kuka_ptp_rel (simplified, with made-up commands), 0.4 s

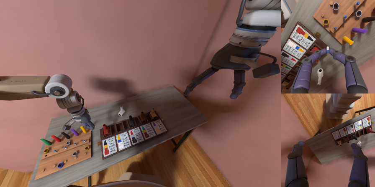R joints 151 17 -122 100 -72 55 75, 345 -192 448, 0 0 -100, 0 100 0, 126, tips 0 -74 146, 0 74 147. L joints 95 51 -110 112 -73 -4 43, 339 337 132, 0 0 -100, 30 95 0, 3, tips 0 9 146, 0 -10 147. Torso joints 640. Base. Head 6 43. Camera 99 10 655, 73 7 -68, 10 -99 0

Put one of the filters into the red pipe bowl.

R: PTP_REL {A1 0.03, A2 0.03, A3 0.14, A4 0.15, A5 0.00, A6 -0.03, A7 0.19}
L: PTP_REL {A1 3.49, A2 -12.97, A3 -2.86, A4 -7.14, A5 2.62, A6 5.14, A7 5.83}
L: GRIP(0.0)
